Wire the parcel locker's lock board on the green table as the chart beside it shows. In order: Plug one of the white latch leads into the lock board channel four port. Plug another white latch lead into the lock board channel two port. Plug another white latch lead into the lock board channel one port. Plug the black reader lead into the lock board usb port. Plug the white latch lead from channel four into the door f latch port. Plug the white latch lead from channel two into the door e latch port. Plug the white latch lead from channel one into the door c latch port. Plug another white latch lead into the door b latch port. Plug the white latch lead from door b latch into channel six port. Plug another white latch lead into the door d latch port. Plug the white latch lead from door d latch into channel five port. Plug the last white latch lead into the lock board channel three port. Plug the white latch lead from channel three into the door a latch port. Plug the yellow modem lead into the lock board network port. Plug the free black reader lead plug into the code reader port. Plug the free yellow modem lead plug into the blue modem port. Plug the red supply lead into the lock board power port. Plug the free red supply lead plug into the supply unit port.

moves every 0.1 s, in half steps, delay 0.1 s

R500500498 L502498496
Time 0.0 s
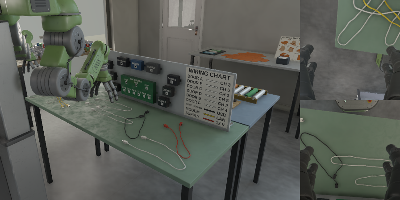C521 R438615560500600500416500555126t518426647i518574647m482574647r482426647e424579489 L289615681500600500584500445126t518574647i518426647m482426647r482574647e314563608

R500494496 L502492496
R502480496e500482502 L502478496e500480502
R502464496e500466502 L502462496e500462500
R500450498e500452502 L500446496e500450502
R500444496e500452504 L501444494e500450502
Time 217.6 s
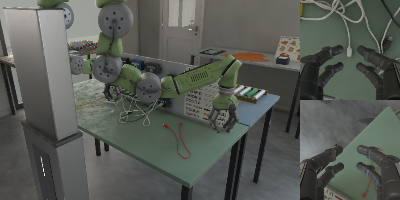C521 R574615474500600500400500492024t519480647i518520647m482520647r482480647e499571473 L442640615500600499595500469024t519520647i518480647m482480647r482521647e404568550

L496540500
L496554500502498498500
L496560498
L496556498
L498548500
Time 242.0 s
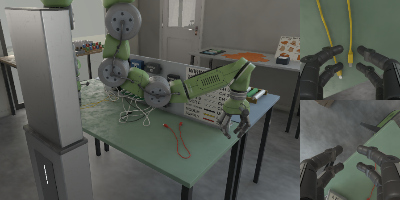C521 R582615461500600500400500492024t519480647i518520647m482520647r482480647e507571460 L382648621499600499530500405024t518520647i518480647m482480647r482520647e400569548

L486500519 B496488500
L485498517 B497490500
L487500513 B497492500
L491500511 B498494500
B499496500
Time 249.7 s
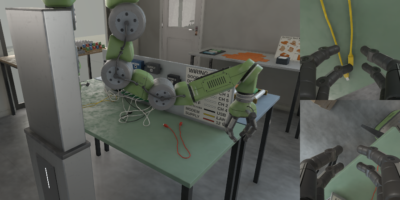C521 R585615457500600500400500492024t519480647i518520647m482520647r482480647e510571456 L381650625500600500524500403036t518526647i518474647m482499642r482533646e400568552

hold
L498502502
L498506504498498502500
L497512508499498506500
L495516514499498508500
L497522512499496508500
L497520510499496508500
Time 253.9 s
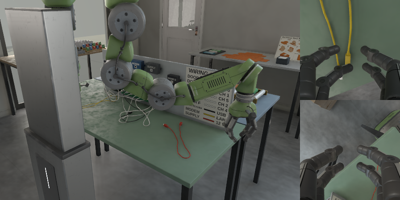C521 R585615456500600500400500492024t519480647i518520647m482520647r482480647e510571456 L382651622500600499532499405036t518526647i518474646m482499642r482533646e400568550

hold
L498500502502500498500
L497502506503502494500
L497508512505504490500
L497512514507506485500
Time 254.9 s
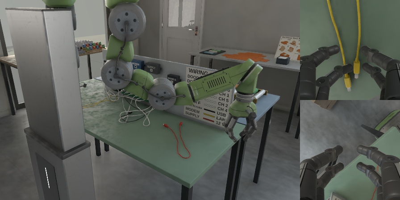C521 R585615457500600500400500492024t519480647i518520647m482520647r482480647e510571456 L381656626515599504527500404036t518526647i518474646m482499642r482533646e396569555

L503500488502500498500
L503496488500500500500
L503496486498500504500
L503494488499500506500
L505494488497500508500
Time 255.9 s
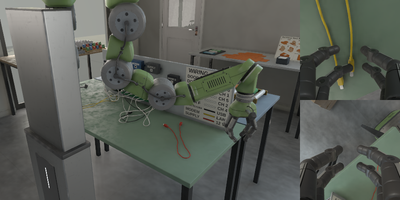C521 R585615457500600500400500492024t519480647i518520647m482520647r482480647e510571456 L383655621508600503528501404036t518526647i518474646m482499642r482533646e400570549

L503502492497498510500
L503502494497496510500
L503504492497496512500
L501506492495498514500
L501506492494498519500
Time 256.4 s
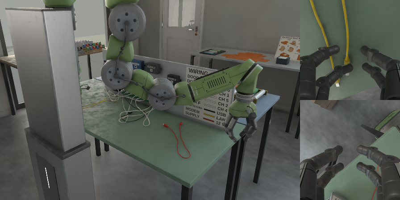C521 R585615457500600500400500492024t519480647i518520647m482520647r482480647e510571456 L383655619498600500531501405036t518526647i518474646m482499642r482533646e402570548

L504506496494500521500
L502504498494500521500
L500504498494500519500
L500502498493500517500
hold
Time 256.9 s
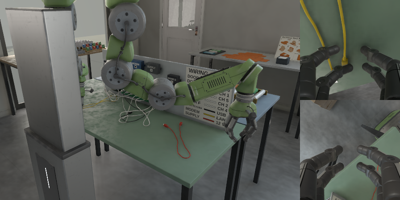C521 R585615457500600500400500492024t519480647i518520647m482520647r482480647e510571456 L383657618481598494531500405036t518526647i518474646m482499642r482533646e405570550

L500502498t500501500
hold
Lt500502500
L498500498502500498500i500500501
L497492494513500485500t500502500
L497482490526502472500
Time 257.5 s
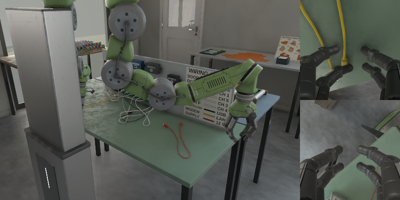C521 R585615457500600500400500492024t519480647i518520647m482520647r482480647e510571456 L384657618480598494531501405037t518527646i518474647m482499642r482533646e405570550

L496476482533502463500
L496478480533502465500t500499500
L497488486522502478500
L499496494509500491500
L500500502502500498500t500499500
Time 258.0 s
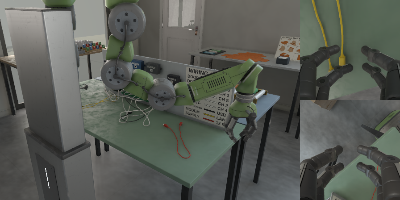C521 R585615456500600500400500492024t519480647i518520647m482520647r482480647e510571456 L384652616505598518531515406037t518527646i518474647m482499642r482533646e404571534

hold
hold
Lr500490500
Lr500488500
Lr500488500
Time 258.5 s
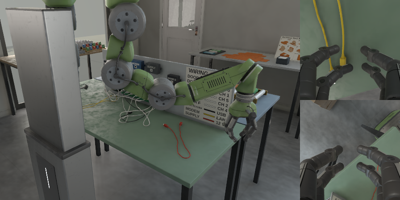C521 R585615457500600500400500492024t519480647i518520647m482520647r482480647e510571456 L384653616505598517531515406036t518526646i518474647m482499642r482529646e404571534

Lr500491500
Lr500495500
hold
hold
hold
hold
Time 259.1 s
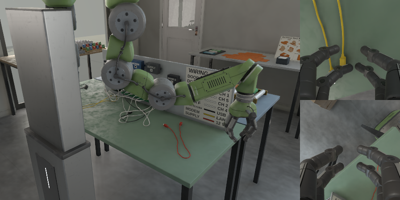C521 R585615457500600500400500492024t519480647i518520647m482520647r482480647e510571456 L384653616505598517531515406036t518526646i518474647m482499642r482518646e404571534

L500502498502500500500
L500506498504500498500
L500512498506500497500
L500516498508500497500
L502514498
L500510500506500497500
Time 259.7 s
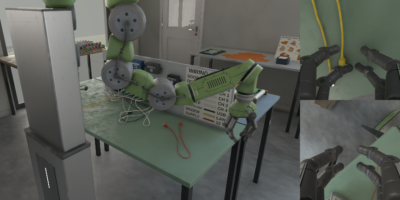C521 R585615457500600500400500492024t519480647i518520647m482520647r482480647e510571456 L384655616506598521531518407036t518526646i518474647m482499642r482518646e404572533

L498504504
L497502508504500500500
L495496512
L495494510502500502500
L495494510
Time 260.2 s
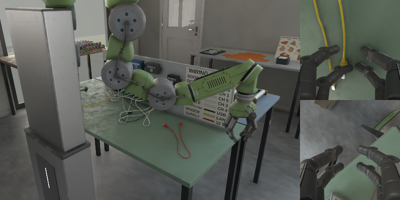C521 R585615457500600500400500492024t519480647i518520647m482520647r482480647e510571456 L384656618507597524531521407036t518526646i518474647m482499642r482518646e404573533

L495494510500500504500
L495496510499500506500
L495496510499502506500
L497496508
L497498506500504500500
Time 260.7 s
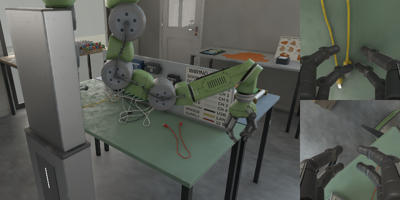C521 R585615457500600500400500492024t519480647i518520647m482520647r482480647e510571456 L383655621503597524530522407036t518526646i518474647m482499641r482518646e403573536

L497498506500504500500
L495498507500504500500
L494500505500504500500
L496504504
L497504506498504498500
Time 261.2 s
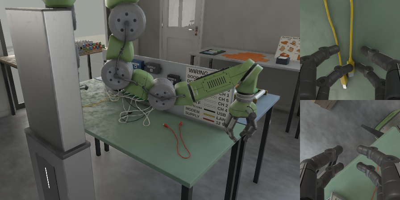C521 R585615457500600500400500492024t519480647i518520647m482520647r482480647e510571456 L382655623504597523527522406036t518526646i518474647m482499641r482518646e403573538

L497502506496504498500
hold
hold
hold
hold
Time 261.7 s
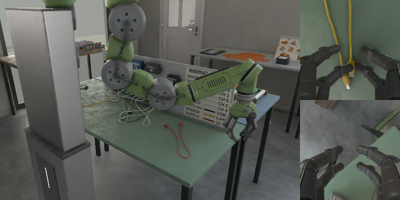C521 R585615457500600500400500492024t519480647i518520647m482520647r482480647e510571456 L382655624505598521525520405036t518526646i518474647m482499641r482518646e402573540

hold
hold
hold
Lt500491500i500508499
Lt500490500i500510499
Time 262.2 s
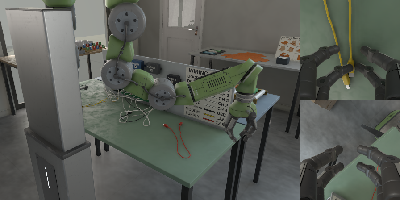C521 R585615457500600500400500492024t519480647i518520647m482520647r482480647e510571456 L382655624505598521525520405036t518526646i518474647m482499641r482518646e402573540

hold
Li500505500
hold
hold
hold
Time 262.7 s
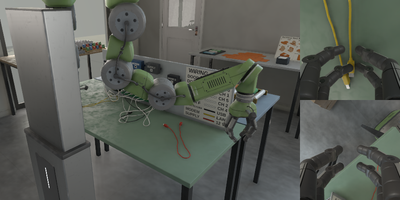C521 R585615457500600500400500492024t519480647i518520647m482520647r482480647e510571456 L382655624505598522525520405017t518516646i518483647m482499641r482518646e402573540

hold
hold
L498500498498500500500
L500502500491500507500
L500502502483498514500
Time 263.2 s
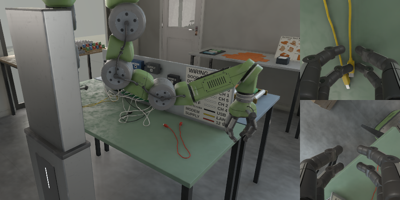C521 R585615457500600500400500492024t519480647i518520647m482520647r482480647e510571456 L382655624504598520525519405016t518516646i518484647m482499641r482518646e402572541

L500502504478498518500
L500502504476498518500
L500502502476498518500
L500502500478500518500
L500502500484500520500
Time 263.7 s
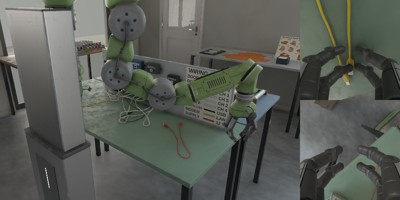C521 R585615457500600500400500492024t519480647i518520647m482520647r482480647e510571456 L382656624489599501525503403016t518516646i518484647m482499641r482518646e402569553

L502502500490500519500
L502500498497500512500
hold
hold
hold
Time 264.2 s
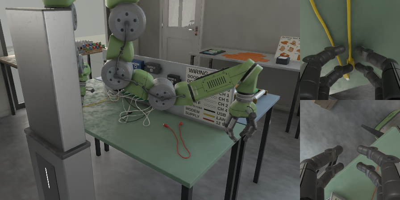C521 R585615457500600500400500492024t519480647i518520647m482520647r482480647e510571456 L382657624478597495524500403016t518516646i518484647m482499641r482518646e404569555

Li500499500
hold
L498502498498500502500
Li500499501
hold
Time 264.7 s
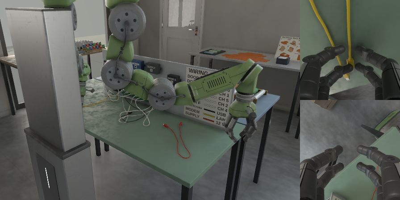C521 R585615457500600500400500492024t519480647i518520647m482520647r482480647e510571456 L382657624477597494524500403016t518516646i518484646m482499641r482518646e404569556

L500502498
hold
Li500498501
Lt500487497i500499500
Lt500485496i500516495
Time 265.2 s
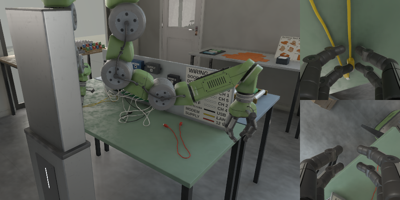C521 R585615457500600500400500492024t519480647i518520647m482520647r482480647e510571456 L382657624477597494524500403016t518516646i518484647m482499641r482518646e404569556

Lt500487497
hold
Li500512495
Li500513494
hold
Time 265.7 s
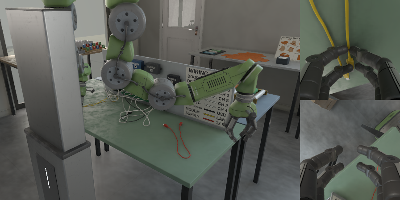C521 R585615457500600500400500492024t519480647i518520647m482520647r482480647e510571456 L382657624477597494524500403000t518506645i518489646m482499641r482518646e404569556

Li500514494
hold
Li500515494
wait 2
L502502498495500514500
L504500500494500525500
L504500500496500518500
L500502498
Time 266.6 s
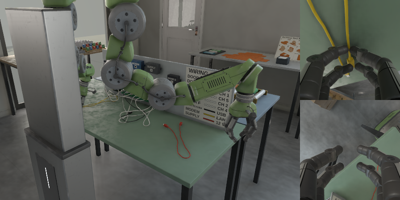C521 R585615457500600500400500492024t519480647i518520647m482520647r482480647e510571456 L382656624467594492524500403000t518506645i518490646m482499641r482518646e406569557

L498502498498500502500
hold
hold
hold
Lm500485505
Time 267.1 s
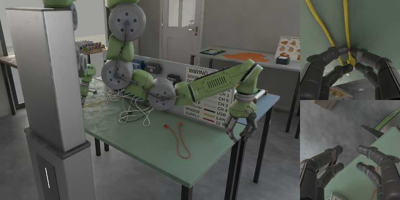C521 R585615457500600500400500492024t519480647i518520647m482520647r482480647e510571456 L382656624466594491524500403000t518506645i518490646m482499641r482518646e407569558

hold
Lm500485504
Lm500490502
hold
hold
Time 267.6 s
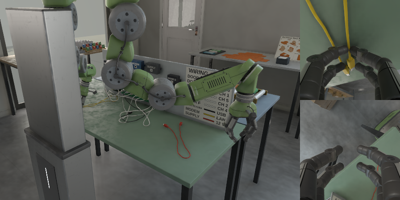C521 R585615457500600500400500492024t519480647i518520647m482520647r482480647e510571456 L382656624466594491524500403000t518506645i518490646m482483646r482518646e407569558

hold
hold
hold
hold
hold
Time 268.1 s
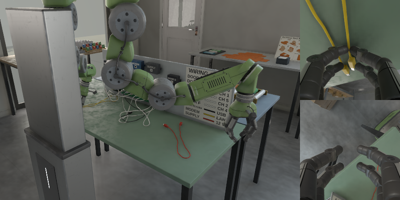C521 R585615457500600500400500492024t519480647i518520647m482520647r482480647e510571456 L382656624466594491524500403000t518506645i518490646m482481647r482518646e407569558

hold
hold
L498496498
L498490498502500500500
L496486504512502501500
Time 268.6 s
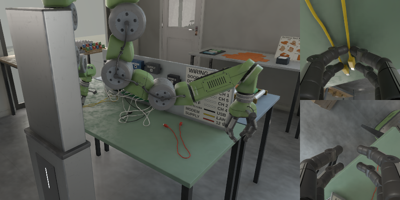C521 R585615457500600500400500492024t519480647i518520647m482520647r482480647e510571456 L382656624466594491524500403000t518506645i518490646m482481647r482518646e407569558

L495484508524504500500
L493486513530504501500
L493486513530506501500
L493488513530506503500
L495492514530506503500
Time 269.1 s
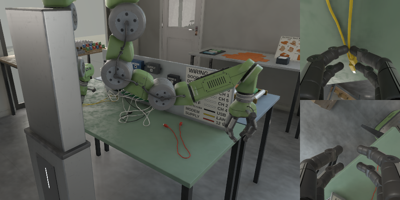C521 R585615457500600500400500492024t519480647i518520647m482520647r482480647e510571456 L381652628465592515520523405000t518506645i518490646m482481647r482518646e407572545

L495494514530506501500
L493494515532506501500
L491496515532504501500
L493498513530504503500
L493498513530506503500
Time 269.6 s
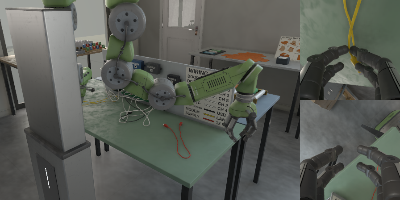C521 R585615457500600500400500492024t519480647i518520647m482520647r482480647e510571456 L380651633465585538517546413000t518506645i518490646m482481647r482518646e407575536

L493500515532506503500
L493502515532506501500
L493502515528506502500
L495500508518504502500
hold
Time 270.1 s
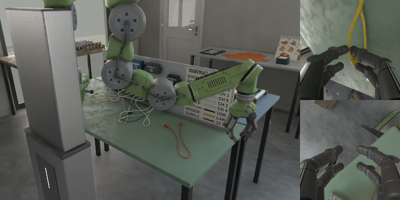C521 R585615457500600500400500492024t519480647i518520647m482520647r482480647e510571456 L378651637466572560511567426000t518506645i518490646m482481647r482518646e407579527

hold
L500500498502500500500
hold
hold
hold
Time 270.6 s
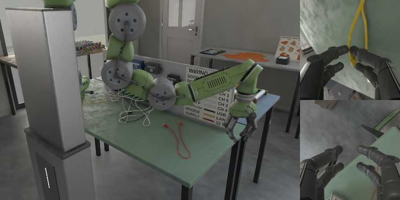C521 R585615457500600500400500492024t519480647i518520647m482520647r482480647e510571456 L379651637466570562511569428000t518506645i518490646m482481647r482518646e408580526

L496500498501504490500
L494500499504510482500
L492498499508512477500
L492498499508512477500
L494498499508512477500
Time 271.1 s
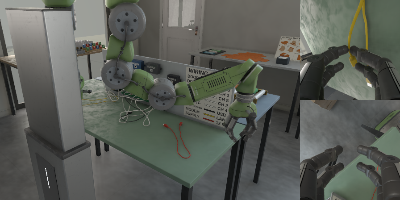C521 R585615457500600500400500492024t519480647i518520647m482520647r482480647e510571456 L378651637479572566515570430000t518506645i518490646m482481647r482518646e407579525

L494500501508512477500
L494500501508512477500
L494500501508512477500
L494498501508512477500
L496500500508514477500
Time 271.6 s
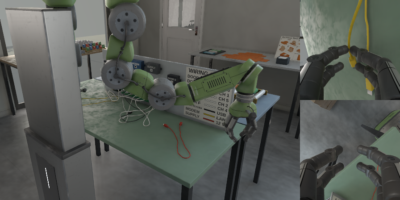C521 R585615457500600500400500492024t519480647i518520647m482520647r482480647e510571456 L377651638502569573523570433000t518506645i518490646m482481647r482518646e405580527

L496500500508514477500
L496500500508512477500
L496498500507506485500
L498498500503502494500
hold
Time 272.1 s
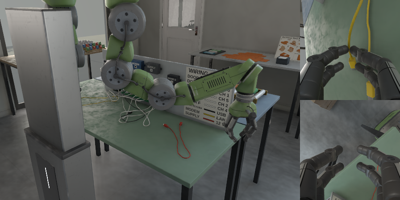C521 R585615457500600500400500492024t519480647i518520647m482520647r482480647e510571456 L377651638518563576527571435000t518506645i518490646m482481647r482518646e403582529

hold
hold
hold
L498502500495506488500
L496502502490510479500
